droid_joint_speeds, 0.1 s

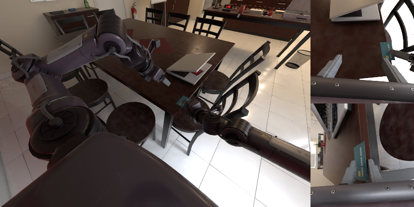R joints 84 25 -106 108 -10 -30 -16, 506 154 6, 52 71 -47, 0 -55 -84, 26. L joints 90 89 -61 137 -79 -4 -51, 452 298 142, 63 -10 -77, -16 -99 0, 90. Torso joints 514. Camera 113 51 459, 49 41 -77, 64 -77 0

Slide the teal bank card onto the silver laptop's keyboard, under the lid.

[0.07, -0.03, 0.11, 0.01, -0.17, 0.00, 0.12, 0.76, 0.00, 0.00, 0.00, 0.00, 0.00, 0.00, 0.00, 0.18, 0.000]
